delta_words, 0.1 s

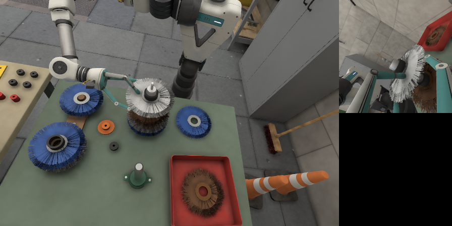R -14 531 427, 99 7 -13, -7 100 1, 109, tips 0 27 180, 66 40 201, -66 41 201. Base. Camera 782, 15 84 52, 99 -17 0

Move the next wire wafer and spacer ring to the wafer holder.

R right 1 up 47 near 5 ccw 9 close 15t500521482i481477503m517478503 B500500500
